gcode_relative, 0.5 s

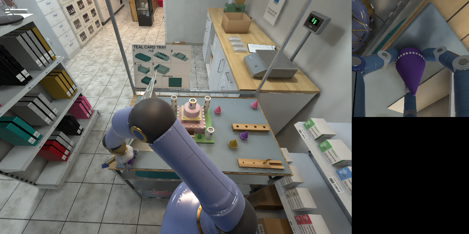R 314 411 32, 10 2 -99, 97 23 11, 40, tips 0 -28 146, 24 14 146, -24 13 146. Base. Camera 17 154 756, 64 2 -77, 3 -100 0

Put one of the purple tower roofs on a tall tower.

G91 G1 X0.0 Y0.2 Z14.6 A0.0 B0.0 C0.0 S24.5
M100 (index) 0.0 0.9 1.0
M100 (middle) 0.2 1.1 0.4
